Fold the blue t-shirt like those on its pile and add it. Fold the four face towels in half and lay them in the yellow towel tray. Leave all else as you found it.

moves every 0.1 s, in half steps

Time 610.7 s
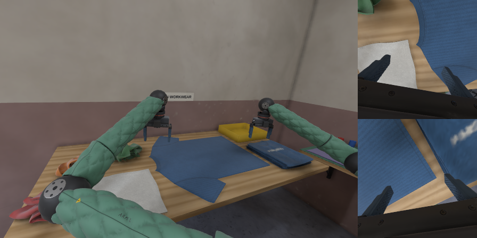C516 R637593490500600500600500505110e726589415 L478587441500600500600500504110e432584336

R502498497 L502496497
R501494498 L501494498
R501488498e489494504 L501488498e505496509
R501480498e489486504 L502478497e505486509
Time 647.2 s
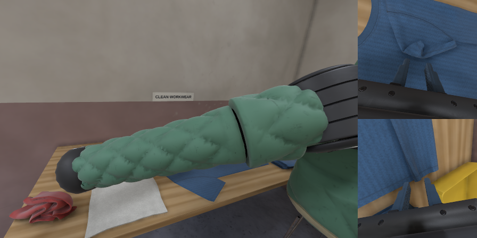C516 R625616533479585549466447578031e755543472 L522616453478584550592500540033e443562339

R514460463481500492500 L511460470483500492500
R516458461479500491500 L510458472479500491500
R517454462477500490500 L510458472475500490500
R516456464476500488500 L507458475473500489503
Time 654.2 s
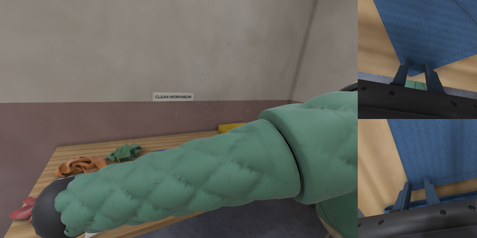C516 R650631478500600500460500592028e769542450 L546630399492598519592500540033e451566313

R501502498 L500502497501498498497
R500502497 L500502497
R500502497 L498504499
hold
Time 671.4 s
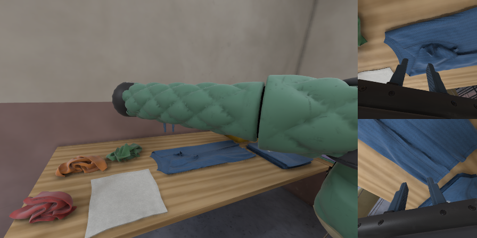C516 R608587499503600492528507596041e729531475 L492592490510597476599489499039e464522378

L501496496
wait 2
L501496498
hold
R493496492500504500500 L500496497501502498500
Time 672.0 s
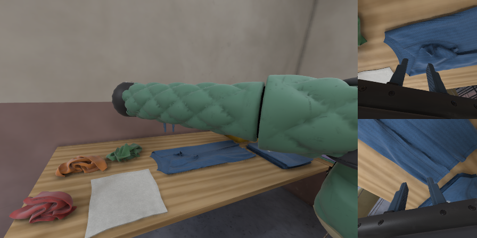C516 R608587499503600492528507596041e729531474 L492592489510597476599489499039e464522378

R481496485502510501500 L495498496502504497500
R467498477503518500500 L490498497505508497500
R453498465504528498500 L485500496508512496500
R444498461504532498500 L483500496508514496500
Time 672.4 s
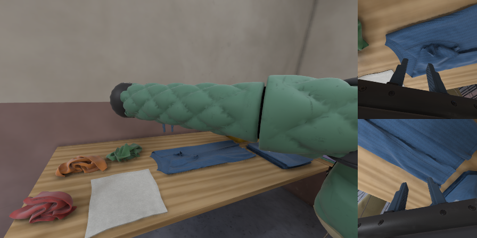C516 R601587495503600493541505591041e724533476 L490592489511597479599487492039e463522375

R443498460504534498500 L484502498508514496500
R446498462506532499497e442510512 L487500497509514495497
R446500462504532501500e440508511 L488500496509514495500
R446500462503532500500 L487500497508514496500
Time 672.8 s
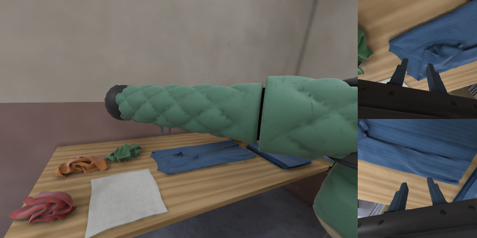C516 R588587487502600496563502577038e713534478 L486593489513598484597484480037e461523372

R446500462503534500500 L487502497508514496500
R447500463506534499500 L487504497508514496500
R447502463506532499500 L487506497508514496500
R446502462503532500500 L488504496508516496500
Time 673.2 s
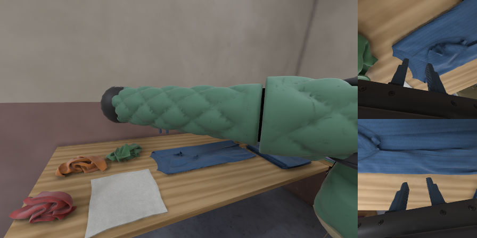C516 R576588479503600499581499559038e701537480 L483594489514598488593483469036e459525369

R446502465503532500500 L490504497508516496500
R446502465503534500500e435512502 L490504500508514496500
R451504466503534500500 L490504497508514496500
R449502467503534500500 L490504497508514496500
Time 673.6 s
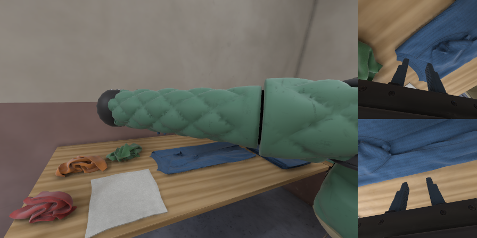C516 R563589471503600500593497536038e688539480 L480596488516598492588482457036e457527366

R448502466504532501500 L491504498508514496500e507512508
R448504466504532501500 L491506495508514496497e505510507
R449506467503532500500 L491506495510514497500
R449504467503534500500 L492506497510514497500
